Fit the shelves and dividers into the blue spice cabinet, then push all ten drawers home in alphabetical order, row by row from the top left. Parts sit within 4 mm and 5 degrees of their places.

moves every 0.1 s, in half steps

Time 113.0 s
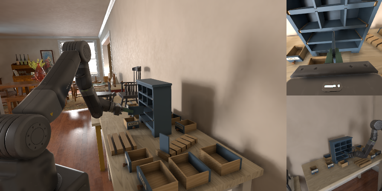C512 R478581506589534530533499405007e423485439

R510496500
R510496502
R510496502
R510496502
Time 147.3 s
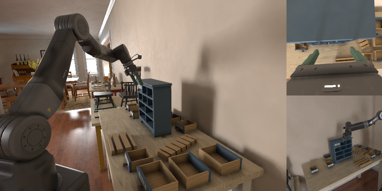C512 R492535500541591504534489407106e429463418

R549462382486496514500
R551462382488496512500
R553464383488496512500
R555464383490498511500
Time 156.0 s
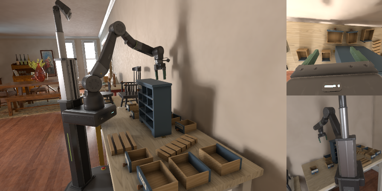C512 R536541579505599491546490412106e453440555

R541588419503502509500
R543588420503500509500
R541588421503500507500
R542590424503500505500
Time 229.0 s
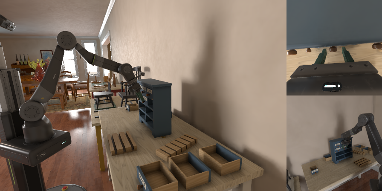C512 R494563511540590514533500406052e389465487

R450496523497502506540
R450504551497500508540
R449516583497498508525
R449522605497498508500
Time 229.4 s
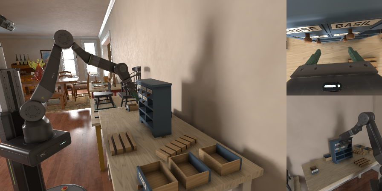C512 R483564522537592512532500405093e384463491

R453528618497498508500
R457528621499498506500
R459530621499498504500
R461528621
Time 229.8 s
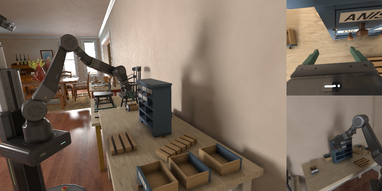C512 R473570548533594511534499406106e384468504

R463530622
R464530624500500500500
R464530624500500498500
R465530622501500496500
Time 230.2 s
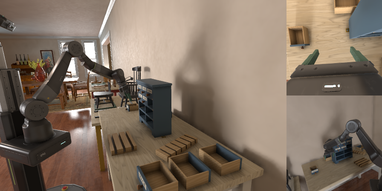C512 R466577575533594510533498406106e384475519

R465528622503500494500
R467530622503500492500
R467532622503500492500
R469532619505502493500
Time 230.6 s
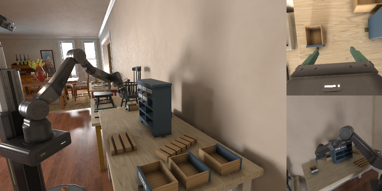C512 R459583598536593511533498406106e382487535

R475532605505502493500
R480534588505500493500
R490538561505500495500
R498538538505500495500
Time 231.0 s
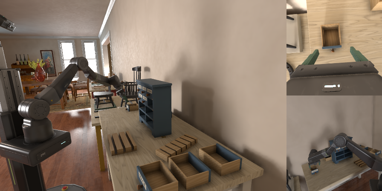C512 R454592621541590513532499405106e380499546

R506532515
R506522503
R504508499
hold
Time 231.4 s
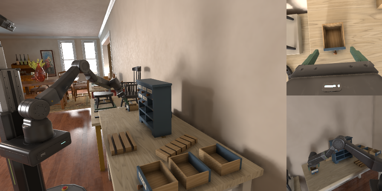C512 R455597623543589514532500405106e381503549

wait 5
R503500496
hold
R500498498
hold
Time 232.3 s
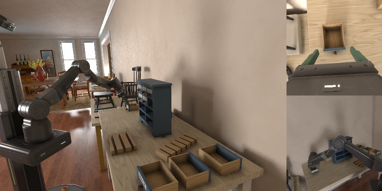C512 R455597623543589514532500405106e381503549

hold
R500506498
R502516498500500502500
R506530501
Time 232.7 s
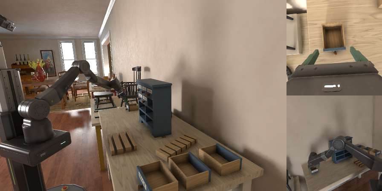C512 R455599623542590514532500405106e381504549

R510540502500498502500
R510544502
R512542502
R508532501
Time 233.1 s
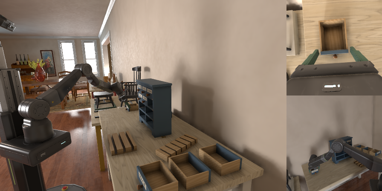C512 R458608624541590514533500406106e384510552

R504520499
R502506500
hold
hold
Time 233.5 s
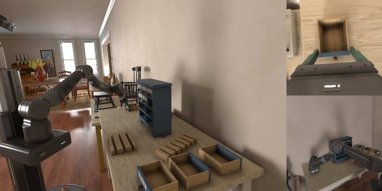C512 R458610624541590514533500406106e385513553

R498498498500500500460
R498498498500500500460
R500498498500500500460
hold
R500500498500500500460
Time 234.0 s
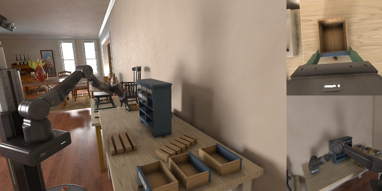C512 R458610624541590514533500406088e385513553

R498500498500500500490
R498500498500500500490
R498500498500500500490
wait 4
R500488498
R498474498
R499460494500498500500
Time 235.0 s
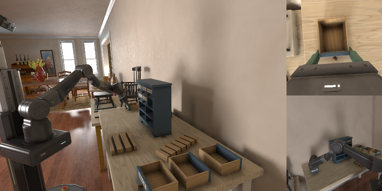C512 R458607624541590514533500406088e384511552

R499456484500494500500
R499456457500486502500
R497462431499478504500
R497464404499470504500
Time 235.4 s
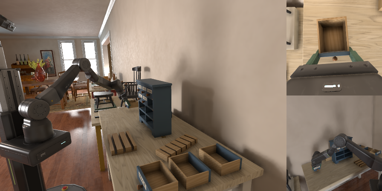C512 R458599613537591519545500411088e384500545

R494464384500466502500
R491464373500468502500
R492466371500472502500
R492468371500476500500
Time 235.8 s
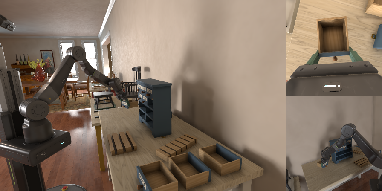C512 R457592587531591527564501423088e384481527

R492470369500480500500
R492470367498484500500
R494470368496488501500
R496470368496492501500
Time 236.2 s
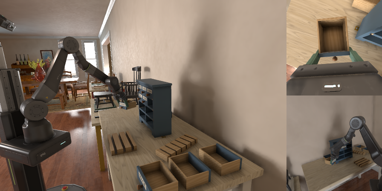C512 R455586559528591529572500431088e382469509

R499472366496496501500
R503472367495504503500
R507472365497510504500
R515468367498518502500
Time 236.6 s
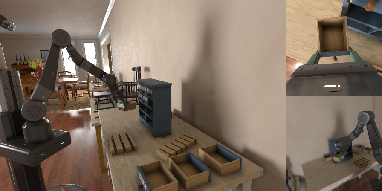C512 R456580530527592527570500428088e378462493

R523464368498526500500
R530460371500534498500
R536458374503538496500
R541458377501540496500
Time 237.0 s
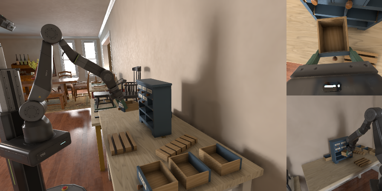C512 R462573506534592521553500415088e374457481

R545458381501540494500
R546462398501538494500
R547468418501532496500
R548478451500522498500
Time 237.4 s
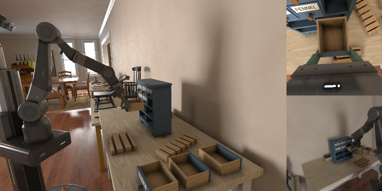C512 R473565483541590512527500404088e374456475

R544488477500512498500
R535494497
R523496506
R509498505
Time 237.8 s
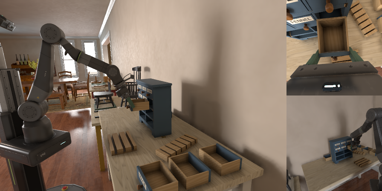C512 R480564483542590510524500403088e378458475

R502498502
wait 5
R496498499
hold
hold
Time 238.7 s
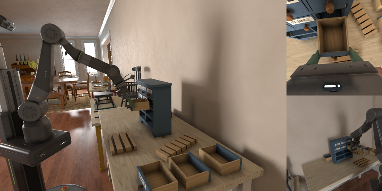C512 R479564483542590510524500403088e379458475

hold
R500498500
R504498501
R508496503
R508496503
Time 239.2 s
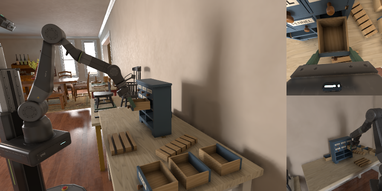C512 R481564483542590510524500403088e380459475

R508498501
R510498502
R510498504
R505498505
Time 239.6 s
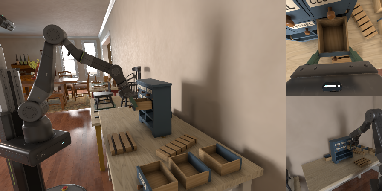C512 R483564484542590510524500403088e381459476

R505498507
R507496505
R507498505
R508498503
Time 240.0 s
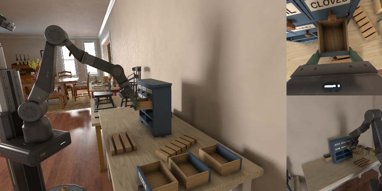C512 R485564485542590510523500403088e383460477

R506498503
hold
hold
hold
R504498499500496498500
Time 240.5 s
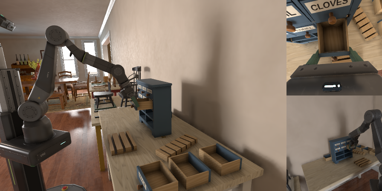C512 R486564485542590510524500403088e384461477

R514498498500492498500
R529498498500488500500
R538498500500486500500
R545500507500490500500
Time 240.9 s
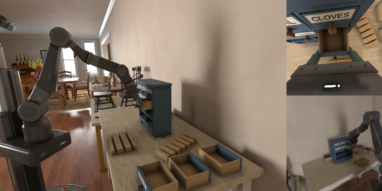C512 R493564486541590514532500405088e388463477

R545500513
R544498515
R538496514
R527498508
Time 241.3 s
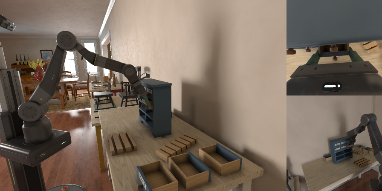C512 R502564489541590514533500406088e396467479

R516498504
R506496501
hold
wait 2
R498498500500500500512
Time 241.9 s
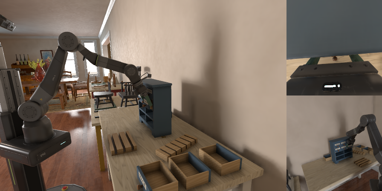C512 R504564489541590514533500406088e398468479

hold
hold
hold
hold
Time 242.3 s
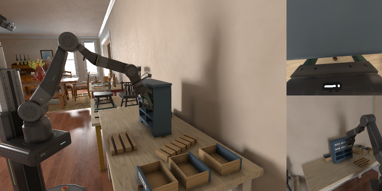C512 R504564489541590514533500406100e398469479

hold
R488498496
R475498492
R467496489
R464496486
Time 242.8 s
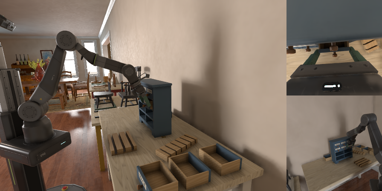C512 R500564488541590514533500406100e395467478

R471498489
hold
hold
R498498500500500500460
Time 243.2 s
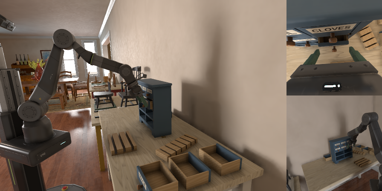C512 R497564487541590514533500406100e392465478

R498498500500500500460
R496498497500500500460
hold
R498498500500500500473
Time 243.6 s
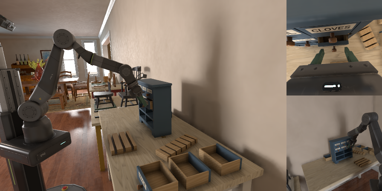C512 R497564487541590514533500406060e392465477

R498498500
hold
hold
R498498500
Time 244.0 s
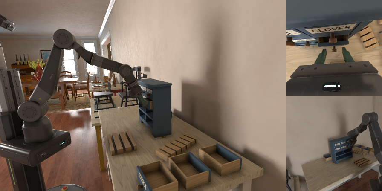C512 R497564487541590514533500406052e393465477

R508498503
R517498507
R525498508
R529496509
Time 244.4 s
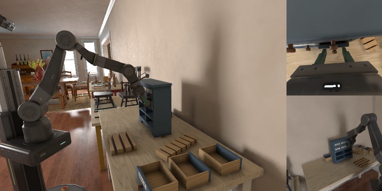C512 R501564488541590514533500406052e395467478

R525498508
R517498507
hold
hold
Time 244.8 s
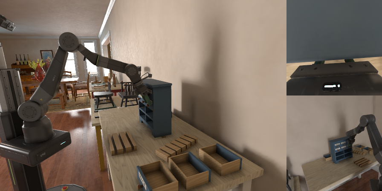C512 R505564490540590514533500406052e398469479

hold
hold
R490496496
R479492491500500498472
R464488484
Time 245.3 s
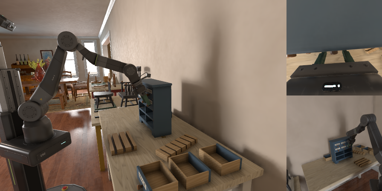C512 R502563488541590514533500406051e397468479

R457486475500498500500
R462496456502498502500
R472508433501498504500
R478520409501498504500
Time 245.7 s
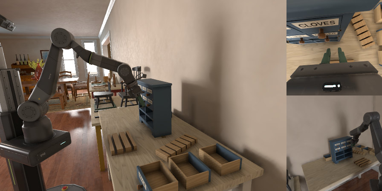C512 R495564477539591515534501406024e392464474

R480524392501500504500
R484528382501500504500
R486532380
R489534379
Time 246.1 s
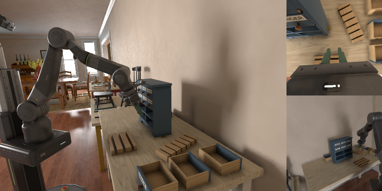C512 R493571452537592516535503406024e395466464

R491534379500500500500
R491534379
R490534381500500498500
R492534381
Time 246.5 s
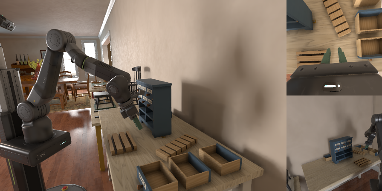C512 R491578427538591517535503406024e400470452

R494534382501500496500
R494538384499500494500
R495538390499500494500
R496536406499498494500
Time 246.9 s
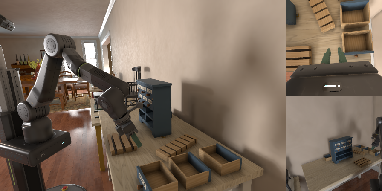C512 R491586402541590517535502406024e405477438

R500536425
R503538452499500496500
R508538475
R507530493
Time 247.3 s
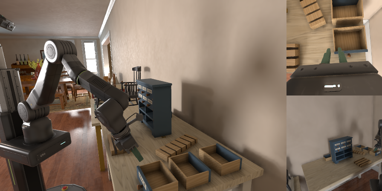C512 R492595393543589517536501407024e409484429

R506518503498500500500
R503508505
hold
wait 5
R499498504
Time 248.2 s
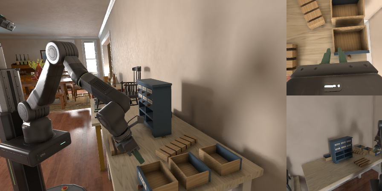C512 R493597393543589517536500407024e410486429

hold
hold
hold
R500504502
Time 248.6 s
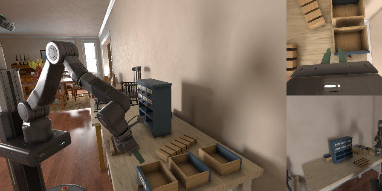C512 R493597394543589517536500407024e410486429

R502510502
R507522505
R509532507
R511538508
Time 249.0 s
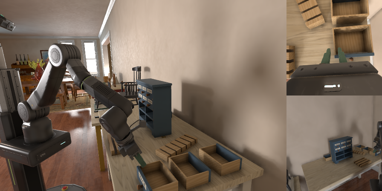C512 R494603395543589517536500407024e413489429

R511536506
R508528503
R504516503
hold
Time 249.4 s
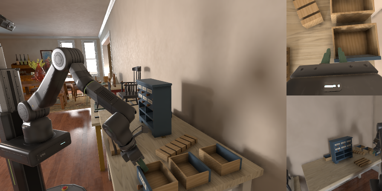C512 R496608395543589517536500407024e416493428

R500500502
R500498502498502500476
hold
R498498502500500500500
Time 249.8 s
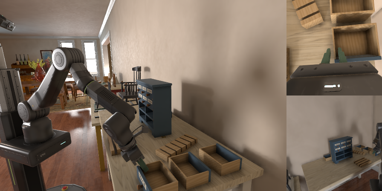C512 R496608395543589516535499406019e416492429

hold
hold
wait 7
R500486502
R500474502
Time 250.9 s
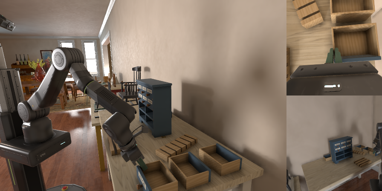C512 R496607395543589516535500406005e416492429

R497462506
R494458515
R490462539
R486470567500502502500
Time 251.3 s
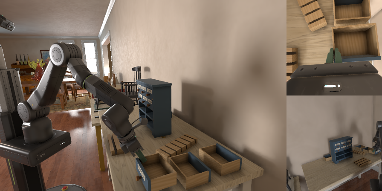C512 R495600399543589516535500406005e413487432

R479474596
R474472617498502502500
R468474627498502502500
R468476629500502502500
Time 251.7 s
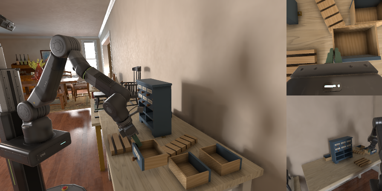C512 R490594422542590514533500406005e407476446

R468478629500502500500
R468478629500502500500
R466478628
R464478628
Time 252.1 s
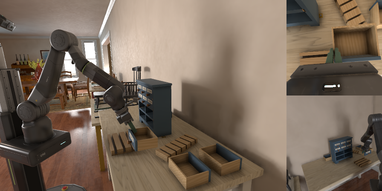C512 R483590450541590514532500405005e399468462

R462478628500496500500
R462478628500494502500
R462480626
R462482628500496500500
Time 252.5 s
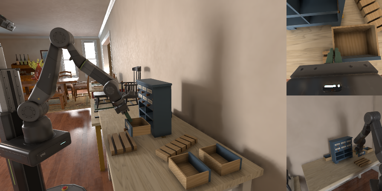C512 R475586478540591514534500406005e390464475

R460480627502494500500
R460480627502494500500
R460480625500494500500
R460482625
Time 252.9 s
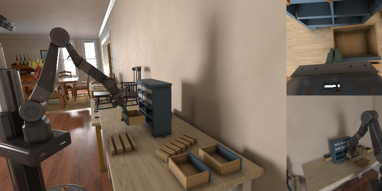C512 R467582505539591516538500408005e382461485

R465482618502498498500
R471484609503498496500
R478484592
R487488573503500496500
